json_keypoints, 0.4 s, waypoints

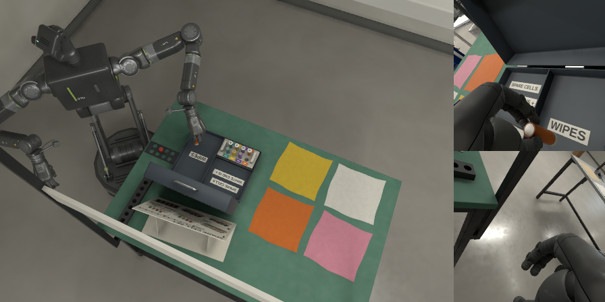R 370 -269 933, 0 0 -100, 100 0 0, 36, tips 15 21 124, 23 72 126, 6 73 126, -10 40 66, -22 39 59. L 365 435 960, 0 0 -100, -99 -11 0, 13, tips 15 -33 125, 24 -61 125, 7 -61 126, -10 -43 56, -22 -42 51. Base. Camera 1252 339 2564, -43 12 -90, 30 95 -1
{"right": {"points": [369.9, -268.9, 1053.3, 342.0, -268.6, 933.2, 398.0, -268.8, 933.3], "thumb": [14.9, 21.3, 124.3], "index": [23.5, 72.1, 125.7], "middle": [5.8, 72.6, 125.7], "ring": [-9.8, 40.3, 65.9], "little": [-21.6, 39.3, 59.3]}, "left": {"points": [364.4, 435.1, 1079.7, 348.5, 433.4, 959.6, 381.1, 436.9, 959.7], "thumb": [15.2, -33.4, 124.8], "index": [24.4, -61.3, 125.3], "middle": [6.6, -61.3, 125.8], "ring": [-9.7, -43.0, 55.8], "little": [-21.9, -41.7, 51.1]}, "base": [0.0, 0.0, 0.000]}

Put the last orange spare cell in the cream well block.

{"right": {"points": [370.3, -268.7, 1053.2, 342.1, -268.3, 933.2, 398.4, -268.5, 933.2], "index": [23.4, 72.9, 125.7], "ring": [-9.8, 40.2, 66.0], "little": [-21.5, 39.1, 59.3]}, "left": {"points": [435.5, 565.7, 1077.0, 431.8, 573.2, 956.9, 451.8, 575.9, 958.1], "thumb": [16.1, -49.2, 119.8], "index": [23.0, -54.5, 123.3], "middle": [6.1, -52.3, 121.9], "ring": [-9.8, -43.3, 55.6], "little": [-21.4, -41.2, 51.5]}, "base": [0.0, 0.1, 0.000]}
